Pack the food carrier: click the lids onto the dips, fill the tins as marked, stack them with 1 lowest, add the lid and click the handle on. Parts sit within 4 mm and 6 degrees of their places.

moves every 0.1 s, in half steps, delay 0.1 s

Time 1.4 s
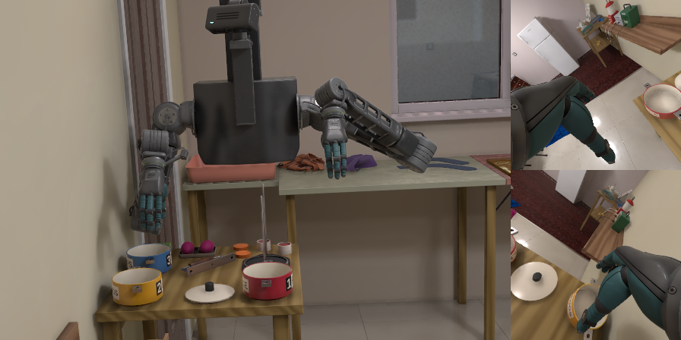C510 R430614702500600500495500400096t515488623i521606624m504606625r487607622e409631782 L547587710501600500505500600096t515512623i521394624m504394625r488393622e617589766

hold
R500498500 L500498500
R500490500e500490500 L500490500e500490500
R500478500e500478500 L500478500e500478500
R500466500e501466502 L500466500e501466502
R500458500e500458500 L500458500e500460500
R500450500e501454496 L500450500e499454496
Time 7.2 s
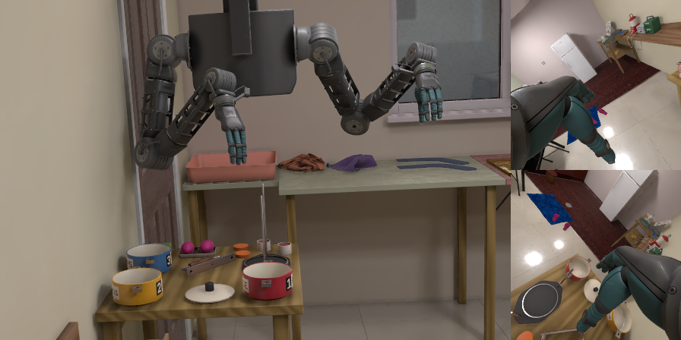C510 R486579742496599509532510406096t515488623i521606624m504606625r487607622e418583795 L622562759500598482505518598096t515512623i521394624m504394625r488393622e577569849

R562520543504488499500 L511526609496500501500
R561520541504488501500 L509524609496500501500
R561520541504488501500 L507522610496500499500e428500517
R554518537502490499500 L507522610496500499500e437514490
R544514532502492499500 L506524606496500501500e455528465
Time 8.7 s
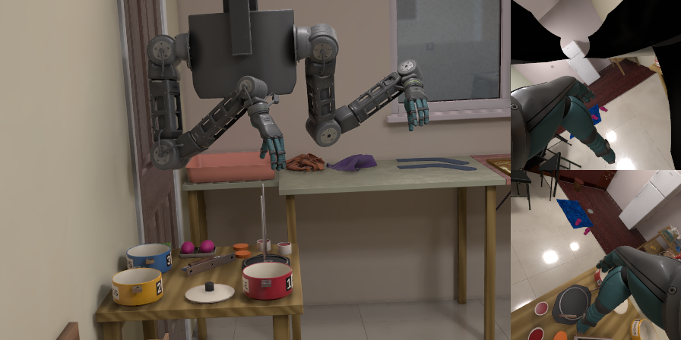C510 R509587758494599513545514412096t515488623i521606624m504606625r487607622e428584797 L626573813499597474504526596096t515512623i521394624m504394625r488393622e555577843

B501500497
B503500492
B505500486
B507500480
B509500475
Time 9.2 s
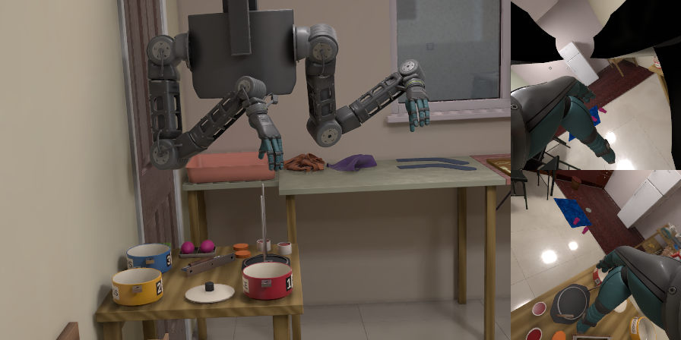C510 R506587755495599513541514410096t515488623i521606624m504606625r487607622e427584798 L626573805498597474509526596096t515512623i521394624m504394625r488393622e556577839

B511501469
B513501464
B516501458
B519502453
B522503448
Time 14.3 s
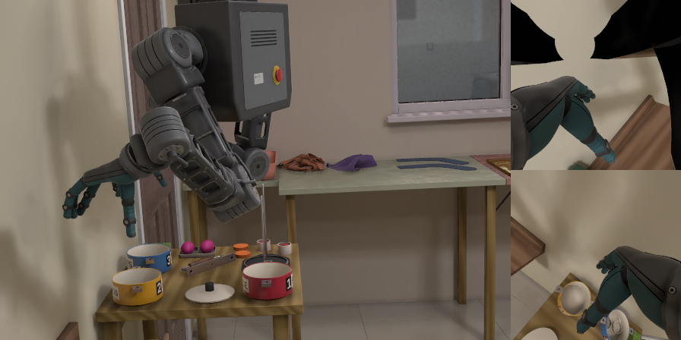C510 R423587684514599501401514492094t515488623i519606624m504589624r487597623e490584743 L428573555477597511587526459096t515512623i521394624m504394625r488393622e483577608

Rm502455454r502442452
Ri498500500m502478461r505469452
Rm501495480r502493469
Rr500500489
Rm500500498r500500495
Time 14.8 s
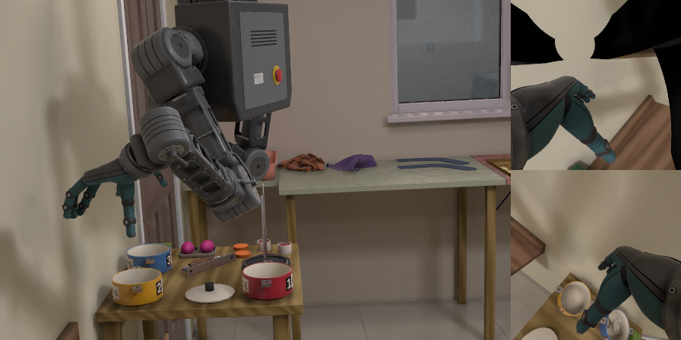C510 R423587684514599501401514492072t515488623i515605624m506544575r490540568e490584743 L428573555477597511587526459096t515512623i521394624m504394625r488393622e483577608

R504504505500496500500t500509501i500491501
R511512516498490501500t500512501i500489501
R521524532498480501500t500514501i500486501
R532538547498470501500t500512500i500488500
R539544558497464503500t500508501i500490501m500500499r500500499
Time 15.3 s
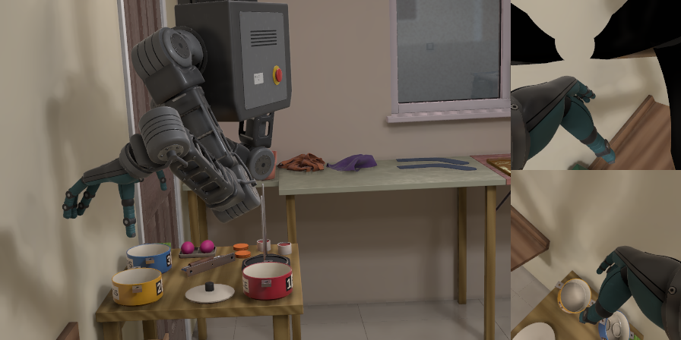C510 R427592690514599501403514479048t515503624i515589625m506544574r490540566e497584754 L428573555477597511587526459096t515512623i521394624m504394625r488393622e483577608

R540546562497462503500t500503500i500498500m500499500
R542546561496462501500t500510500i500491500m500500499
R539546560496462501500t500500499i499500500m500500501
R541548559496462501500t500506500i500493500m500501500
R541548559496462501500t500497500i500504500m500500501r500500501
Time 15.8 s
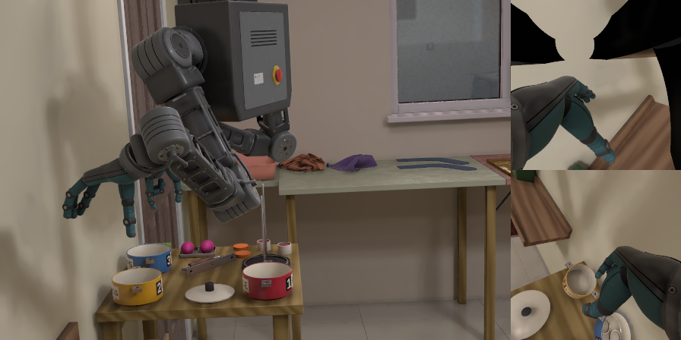C510 R438604706511599502416510447037t515510624i515582626m506544574r490540565e515572780 L428573555477597511587526459096t515512623i521394624m504394625r488393622e483577608

R541546559496462501500
R541546559496462501500
R540546562496462501500
R540546562496460501500
R539546560496460501500
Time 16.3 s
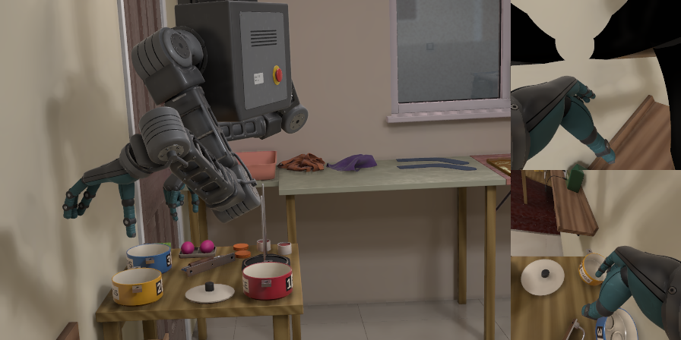C510 R448616722508600502440507421040t515509625i515585626m506543575r490540566e524553799 L428573555477597511587526459096t515512623i521394624m504394625r488393622e483577608

R541546559494462502500
R541546559494462502500
R540546562497462503500
R541546559497460503500
R540546557494460502500
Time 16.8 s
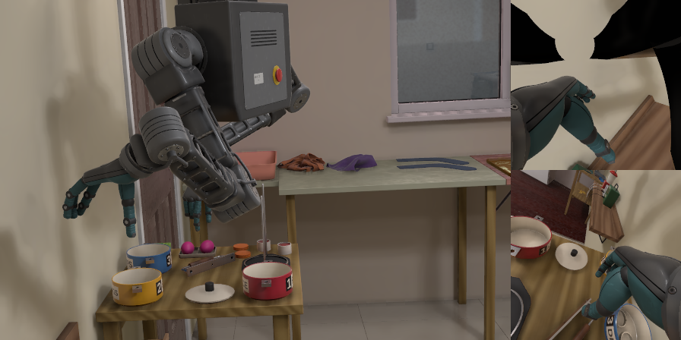C510 R459628738505600501470502405041t515509625i515585626m506543575r490540566e527540807 L428573555477597511587526459096t515512623i521394624m504394625r488393622e483577608

R541546559496460501500
R539546560497460503500
R541546559497460503500
R541546559496462501500
R539544560496462501500
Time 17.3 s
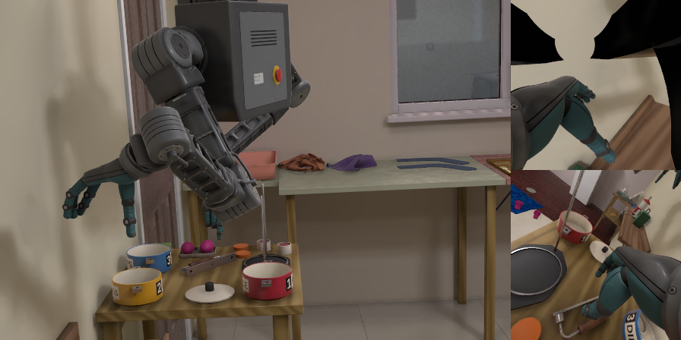C510 R470640754503600499505499400041t515509625i515585626m506543575r490540566e527538807 L428573555477597511587526459096t515512623i521394624m504394625r488393622e483577608

R539544560497460503500
R539546560497460503500
R539546560496462501500
R535542553496466501500
R528532542499472502500
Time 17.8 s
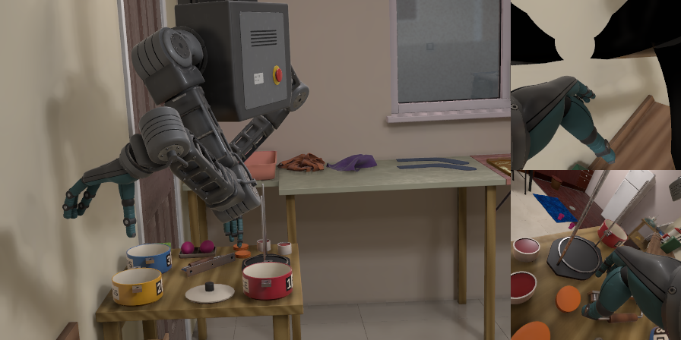C510 R480652769502600496538495408041t515509625i515585626m506543575r490540566e525541806 L428573555477597511587526459096t515512623i521394624m504394625r488393622e483577608

R520522528501482502500
R510510514500492500500
hold
hold
R499514496502500499500
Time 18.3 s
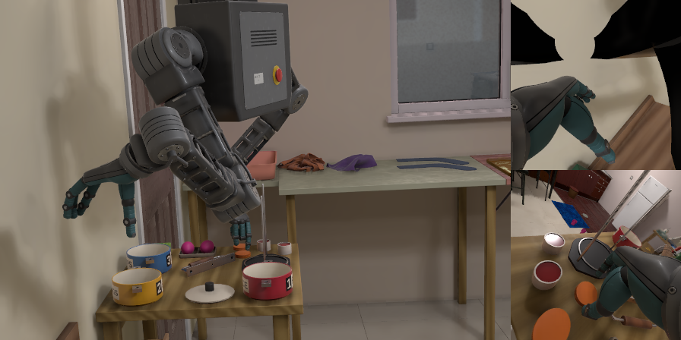C510 R483655773502600495546495411041t515509625i515585626m506543575r490540566e525542806 L428573555477597511587526459096t515512623i521394624m504394625r488393622e483577608

R498526494504500499500
R498530494
R499526498
R502516501
R502506499
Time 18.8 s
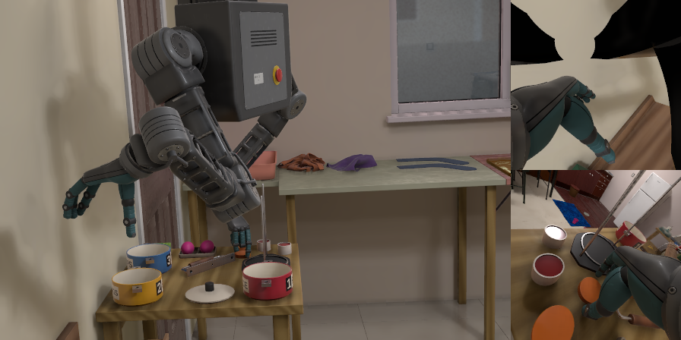C510 R483661772502600497546496411041t515509625i515585626m506543575r490540566e523547804 L428573555477597511587526459096t515512623i521394624m504394625r488393622e483577608

hold
hold
Rt500505500i500496500
hold
Ri500496500
Rt500504500i500496500
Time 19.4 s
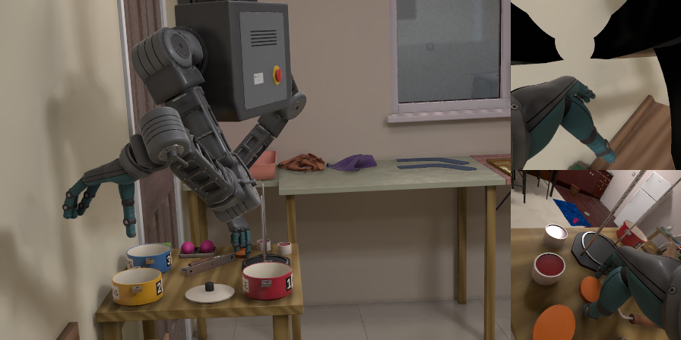C510 R483661772502600497546497411037t515511625i515581626m506543575r490540566e523547804 L428573555477597511587526459096t515512623i521394624m504394625r488393622e483577608

Rt500504500i500495500
Ri500495500
Rt500504500i500494500
Rt500505500i500494500
Ri500494500
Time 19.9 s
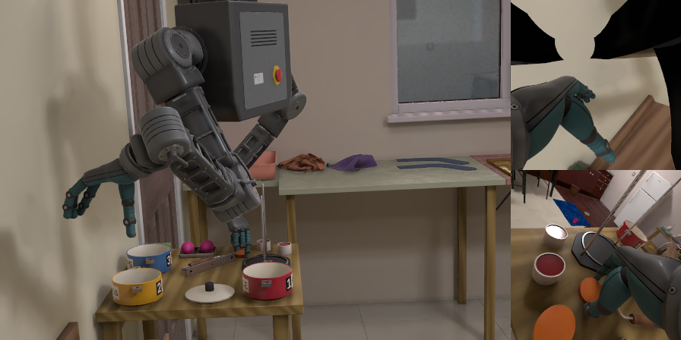C510 R483661772502600497546497411031t515512625i515574626m506543575r490540566e523547804 L428573555477597511587526459096t515512623i521394624m504394625r488393622e483577608

Ri500495499m500500499r500500499
Rt501511499i501490498m500500497r500500497
Rt501516498i501486497
R499500498t501517498m500500497r500500497
R499494498t501518498i501485497m500500497r500500497
R498482499i502485497m500500497
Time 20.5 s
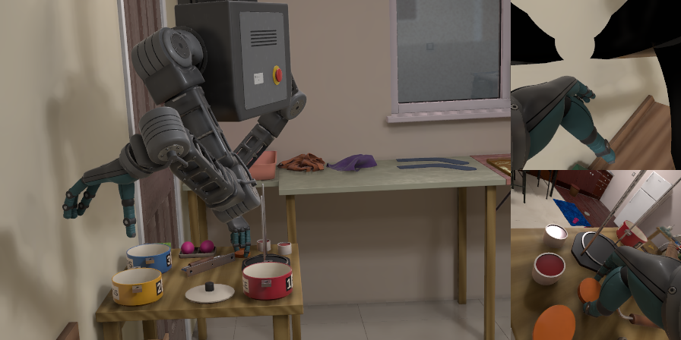C510 R483661772502600497546497411029t515514625i515572625m506543571r490540563e523546804 L428573555477597511587526459096t515512623i521394624m504394625r488393622e483577608

R496468499m500500497r500500497
R474462497
R442462491t500511499i501489498m500500497r500501497
R441470495t500507499i501492499m500500497
R479480514t500508499
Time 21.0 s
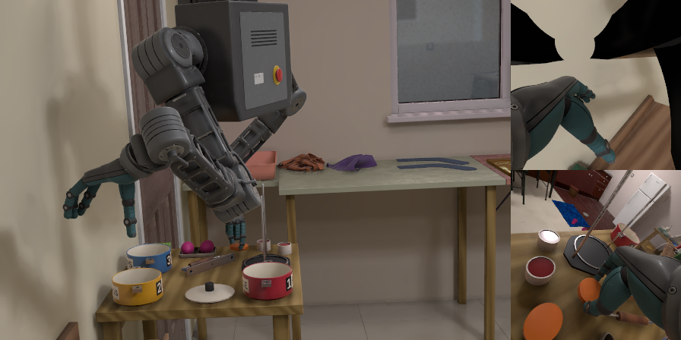C510 R475653771502600497546496411029t515514625i515573626m506544566r490541558e521545805 L428573555477597511587526459096t515512623i521394624m504394625r488393622e483577608

R536488534t500510499i501491498m500501498r500501499
R577492545t500512499i501489498r500501499
R595494545t501513498i502488497r500501499
R596496542t501515498i502487497m500501499r500501499
R580496536t501516498i502485497
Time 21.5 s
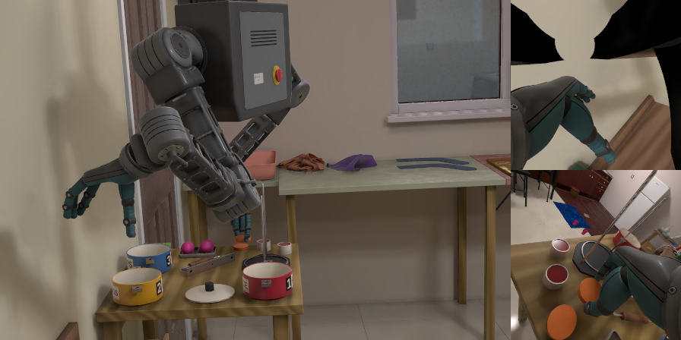C510 R489650780502600497546496411030t514514624i515572625m506545564r490543557e530533809 L428573555477597511587526459096t515512623i521394624m504394625r488393622e483577608

R557496528t501517498
R533498516
R514500507t501516498
hold
hold
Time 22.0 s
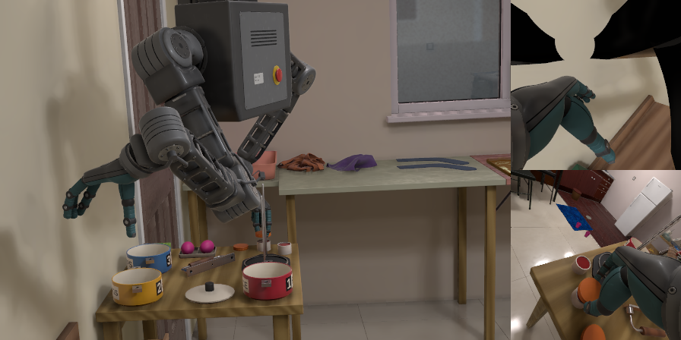C510 R500649785502600497546496411030t514514624i515573626m506545563r490543556e532528810 L428573555477597511587526459096t515512623i521394624m504394625r488393622e483577608

hold
hold
R499510498501500498500t502523496i503477494
R499520496505500496500t503528494i504472492
R498524494503500497500t503530493i504471491
R499520498
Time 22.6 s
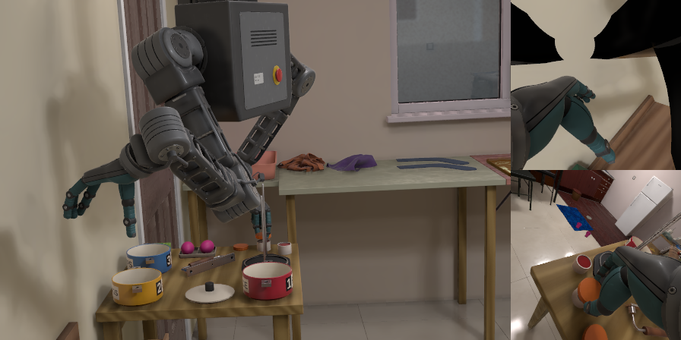C510 R500652785504600499546497411029t514515624i516572626m506545563r490543556e531531809 L428573555477597511587526459096t515512623i521394624m504394625r488393622e483577608

R500516500t502522496i502479494m500500499r500500499
R501514502t501514498i501486497
R500514500e492508500
R500514500
R500512500t502518497i502483496
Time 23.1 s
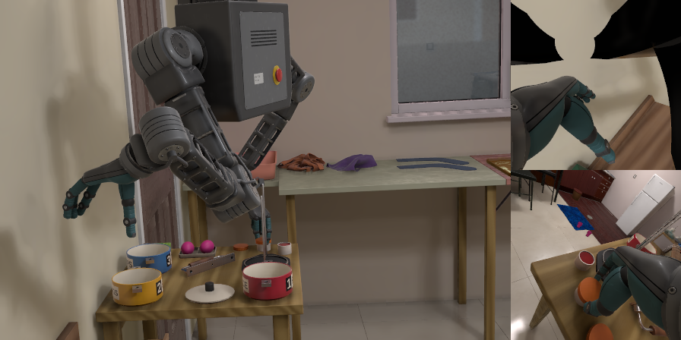C510 R500655785504600499546497411030t514514624i515572626m506545562r490543555e530534808 L428573555477597511587526459096t515512623i521394624m504394625r488393622e483577608

Rt502520497i502480495
Rt502523496i503477494
Rt502525495i503475493
Rt502520497i503480495
R499504498t501507499i501493499
R500500500t500499500i500501500
Rt500497500i500503500
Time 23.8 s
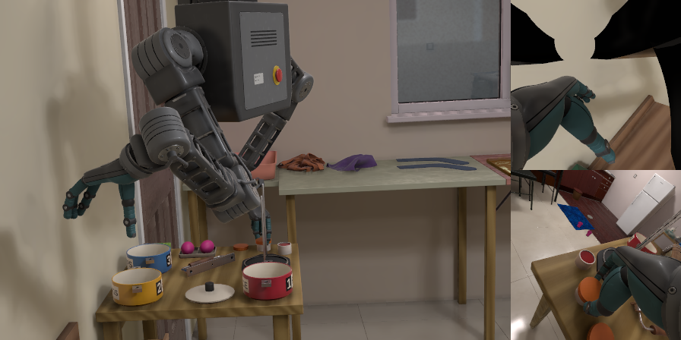C510 R500655785504600499546497411031t515514624i515573626m506545562r490543555e530534808 L428573555477597511587526459096t515512623i521394624m504394625r488393622e483577608

R500498500t500495500i500505500
R500482500t500490500i500513500m500499505r500498504
R494464502t500494500i500511500m500499506r500499505
R470456512t500499500i500506499m500500506r500499505
R442462522499500502500m500500506r500499506
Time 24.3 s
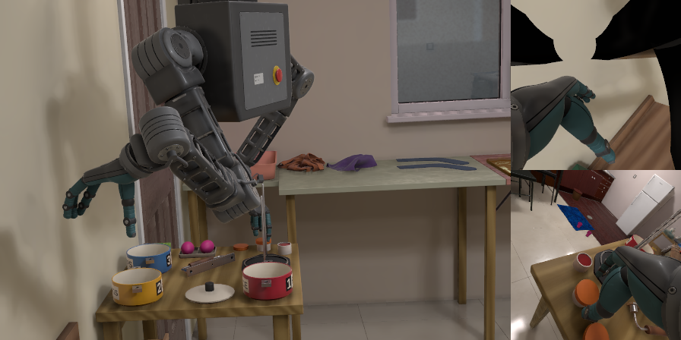C510 R497650786504600499546497411045t515506624i515586625m506544568r490542560e530530810 L428573555477597511587526459096t515512623i521394624m504394625r488393622e483577608

R419492530t500502500i500499500m500499505r500499505
R419522530498500501500m500499504r500499504
R441538520498500501500
R470536510
R493522504m500500501
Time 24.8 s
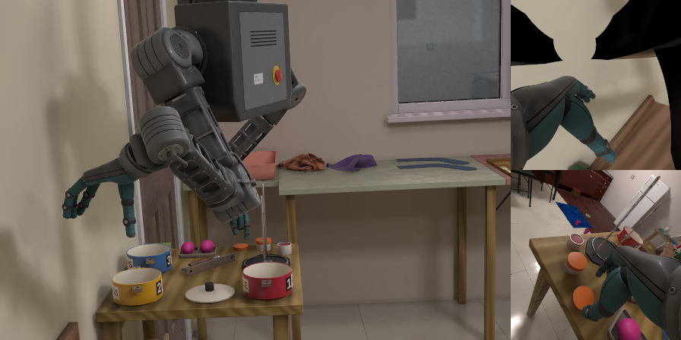C510 R481654792503600497546496411042t515508624i515585625m506543574r490540566e523541807 L428573555477597511587526459096t515512623i521394624m504394625r488393622e483577608

hold
R500502500
hold
R502504499
R502514501
R502526501499500502500
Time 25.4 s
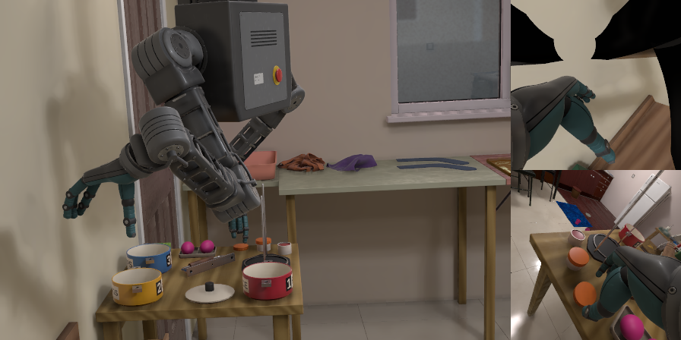C510 R481655792503600498546497411042t515508624i515585625m506543574r490540566e522542807 L428573555477597511587526459096t515512623i521394624m504394625r488393622e483577608

R500532500
R499528498
R500516500
hold
hold
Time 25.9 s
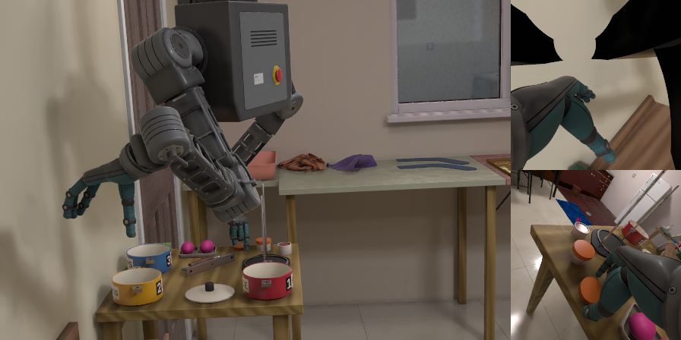C510 R481661792502600497546497411041t515508624i515585625m506543574r490540566e521546805 L428573555477597511587526459096t515512623i521394624m504394625r488393622e483577608

hold
R500502500
R500504500t501500501
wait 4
Rt500502500i500495500
hold
Ri500495500
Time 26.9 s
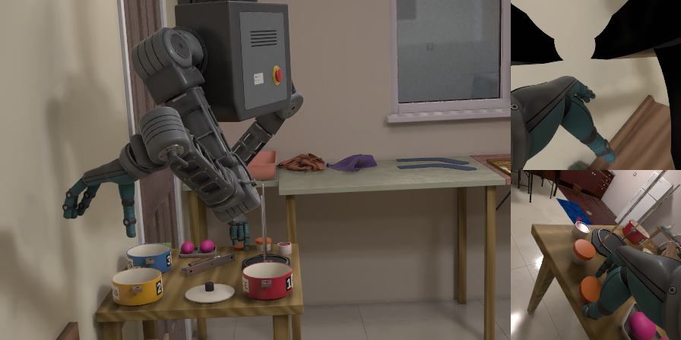C510 R481661792501600498546498411039t515509625i515583625m506543574r490540566e521546805 L428573555477597511587526459096t515512623i521394624m504394625r488393622e483577608

Rt500502500i500495500
Rt500503500i500495500
Rt501503500i500495500
Rt501504500i500495500
Rt501504500i500495500
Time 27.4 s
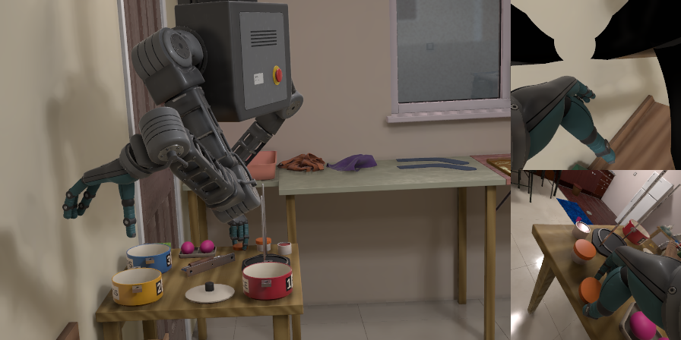C510 R481661792501600498546498411034t514510625i515575625m506543574r490540566e521546805 L428573555477597511587526459096t515512623i521394624m504394625r488393622e483577608

Rt500505500i500495500
Rt501500500i500499500
Rt501506499i501495499m500500499
Rt501512499i501490498m500500497r500500497
Rt501517498i501486497
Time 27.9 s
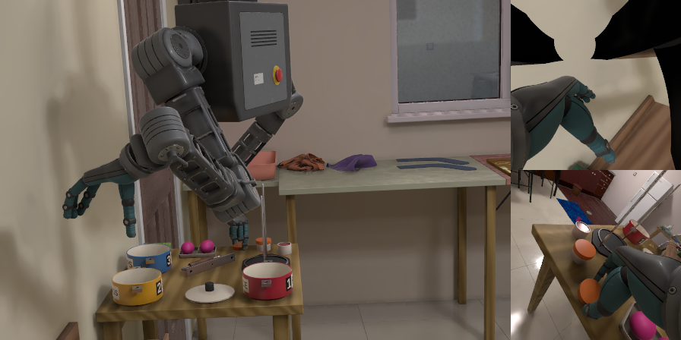C510 R481661792501600498546498411032t515510624i515571625m506543573r490540565e521546805 L428573555477597511587526459096t515512623i521394624m504394625r488393622e483577608

Ri501488497m500500497r500500497
R501500496t502518498i502487497m500500497r500500497
R501496496m500500497
R501484498500500500500t501517498m500500497r500500497
R501466502m500500497r500501497
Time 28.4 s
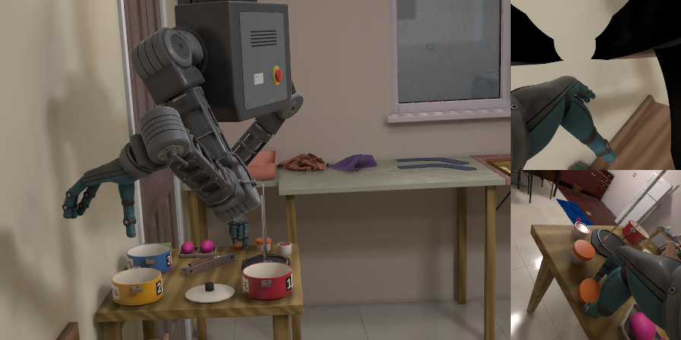C510 R481660792501600498546497411030t515512624i515570625m506544568r490540560e521545805 L428573555477597511587526459096t515512623i521394624m504394625r488393622e483577608

R501444502
R500420500i501486497m500500497r500501498
R504400499
R506390498
R517392493m500501498r500501499
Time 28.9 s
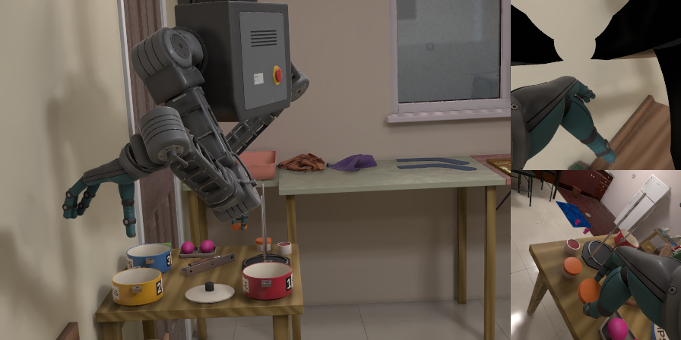C510 R482638792501600498546498411030t515512624i515571625m506544564r490542557e528528811 L428573555477597511587526459096t515512623i521394624m504394625r488393622e483577608

R529396484
R547404475
R562414469
R574428461498502499500
R585444456e518394483
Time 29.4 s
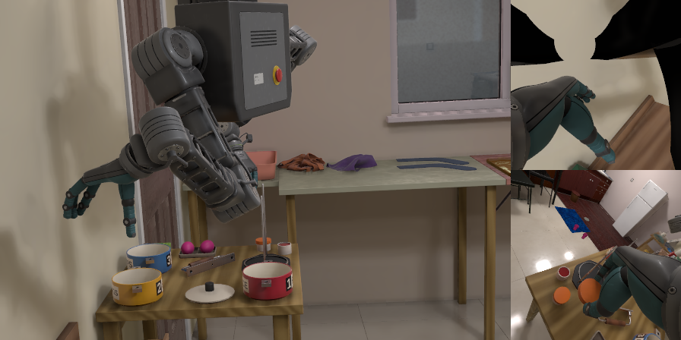C510 R494614785501600498545498411031t515512624i515571625m506545563r490542556e535498812 L428573555477597511587526459096t515512623i521394624m504394625r488393622e483577608

R591468453
R591496453
R578536458
R551576474
R525602485
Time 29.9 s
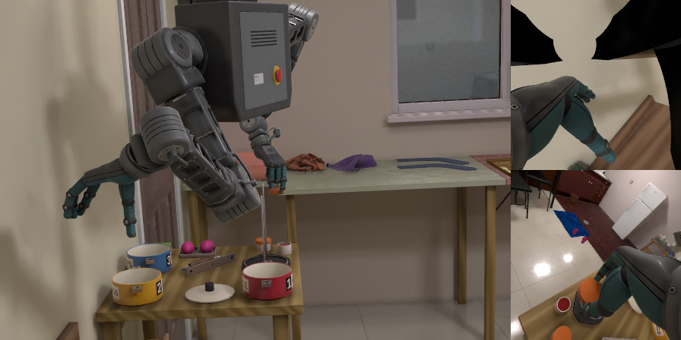C510 R515617774501600497545497411031t515512624i515571625m506545563r490542556e536491810 L428573555477597511587526459096t515512623i521394624m504394625r488393622e483577608

R507610494499500498500
R500610500
R498604501
R498588501
R498562501
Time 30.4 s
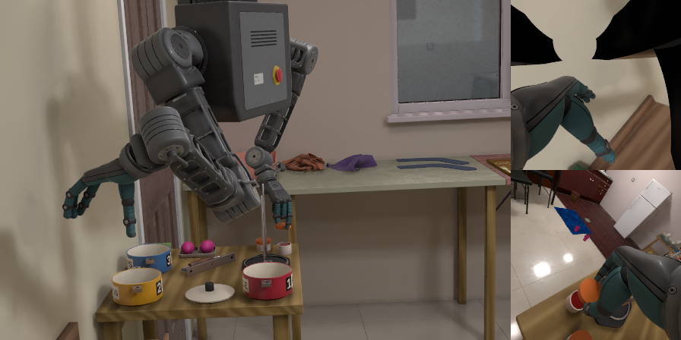C510 R516645773502600497545496411031t515512624i515571625m506545563r490542556e535518811 L428573555477597511587526459096t515512623i521394624m504394625r488393622e483577608

R501536502
R501514502
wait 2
R500500500
R499502498t500519498i503482496r500501500
R501510496499500498500t501528495i504474492
